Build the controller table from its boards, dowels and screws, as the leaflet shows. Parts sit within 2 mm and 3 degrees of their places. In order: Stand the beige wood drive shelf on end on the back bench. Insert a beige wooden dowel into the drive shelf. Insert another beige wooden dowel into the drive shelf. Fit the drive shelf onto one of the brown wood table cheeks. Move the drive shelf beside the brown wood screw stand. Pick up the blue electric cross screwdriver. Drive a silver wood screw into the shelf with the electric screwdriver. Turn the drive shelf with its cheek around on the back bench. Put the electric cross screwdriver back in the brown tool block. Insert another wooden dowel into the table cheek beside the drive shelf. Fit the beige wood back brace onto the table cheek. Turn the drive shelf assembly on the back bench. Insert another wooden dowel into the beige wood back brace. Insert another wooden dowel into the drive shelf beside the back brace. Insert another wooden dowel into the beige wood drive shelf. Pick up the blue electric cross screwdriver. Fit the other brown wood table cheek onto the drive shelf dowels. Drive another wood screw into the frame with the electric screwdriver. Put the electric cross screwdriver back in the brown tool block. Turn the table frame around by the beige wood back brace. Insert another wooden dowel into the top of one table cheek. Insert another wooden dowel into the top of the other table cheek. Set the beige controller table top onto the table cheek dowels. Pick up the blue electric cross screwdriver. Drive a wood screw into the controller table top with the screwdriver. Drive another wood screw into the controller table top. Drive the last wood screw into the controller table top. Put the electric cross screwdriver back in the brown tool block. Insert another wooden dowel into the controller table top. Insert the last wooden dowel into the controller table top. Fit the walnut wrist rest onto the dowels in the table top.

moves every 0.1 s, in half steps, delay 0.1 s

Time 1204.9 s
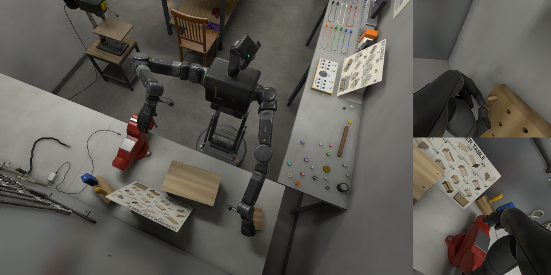C566 R420761393484599507459500409096t515488623i521605624m504606625r487607621l472604602e403735481 L561835258548587505528479594000t518464607i519448608m507456567r490459559l479459553e575766347

hold
hold
hold
hold
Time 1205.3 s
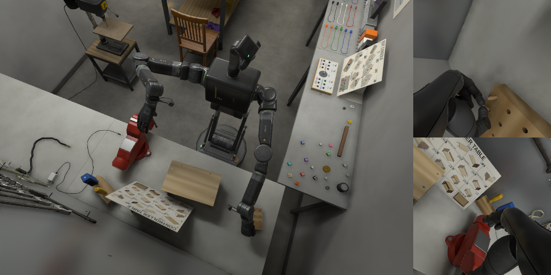C566 R420761393484599507459500409096t515488623i521605624m504606625r487607621l472604602e403735481 L561835258548587505528479594000t518464607i519448608m507456567r490459559l479459553e575766347

hold
hold
hold
hold
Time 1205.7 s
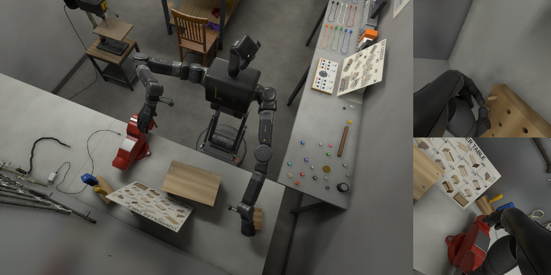C566 R420761393484599507459500409096t515488623i521605624m504606625r487607621l472604602e403735481 L561835258548587505528479594000t518464607i519448608m507456567r490459559l479459553e575766347

hold
hold
hold
hold
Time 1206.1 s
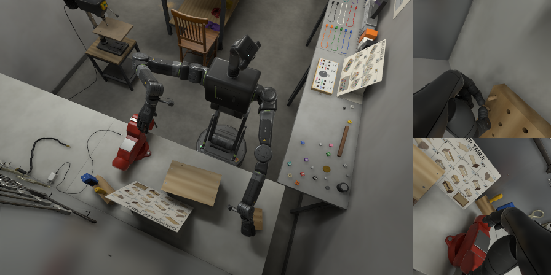C566 R420761393484599507459500409096t515488623i521605624m504606625r487607621l472604602e403735481 L561835258548587505528479594000t518464607i519448608m507456567r490459559l479459553e575766347

hold
hold
hold
hold
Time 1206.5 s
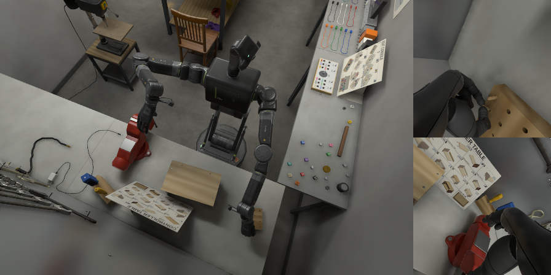C566 R420761393484599507459500409096t515488623i521605624m504606625r487607621l472604602e403735481 L561835258548587505528479594000t518464607i519448608m507456567r490459559l479459553e575766347

hold
hold
hold
hold
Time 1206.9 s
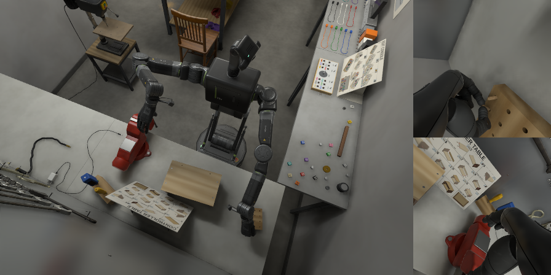C566 R420761393484599507459500409096t515488623i521605624m504606625r487607621l472604602e403735481 L561835258548587505528479594000t518464607i519448608m507456567r490459559l479459553e575766347

hold
hold
hold
hold
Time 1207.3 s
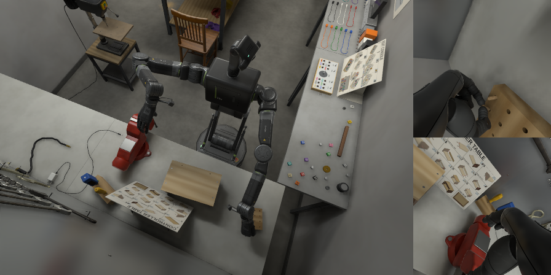C566 R420761393484599507459500409096t515488623i521605624m504606625r487607621l472604602e403735481 L561835258548587505528479594000t518464607i519448608m507456567r490459559l479459553e575766347

hold
hold
hold
hold
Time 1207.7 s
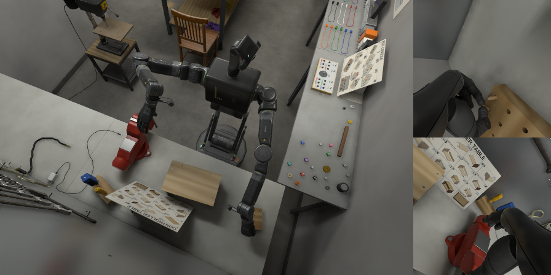C566 R420761393484599507459500409096t515488623i521605624m504606625r487607621l472604602e403735481 L561835258548587505528479594000t518464607i519448608m507456567r490459559l479459553e575766347

hold
hold
hold
hold
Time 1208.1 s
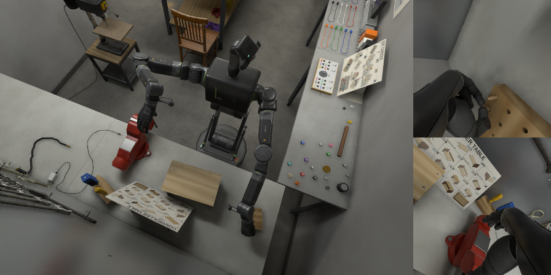C566 R420761393484599507459500409096t515488623i521605624m504606625r487607621l472604602e403735481 L561835258548587505528479594000t518464607i519448608m507456567r490459559l479459553e575766347

hold
hold
hold
hold
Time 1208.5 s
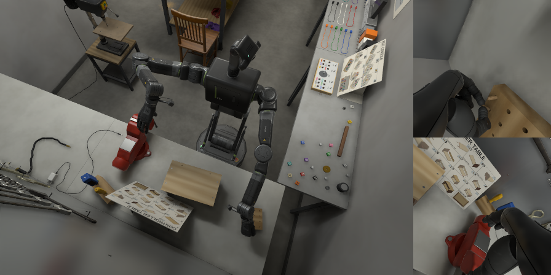C566 R420761393484599507459500409096t515488623i521605624m504606625r487607621l472604602e403735481 L561835258548587505528479594000t518464607i519448608m507456567r490459559l479459553e575766347

hold
hold
hold
hold
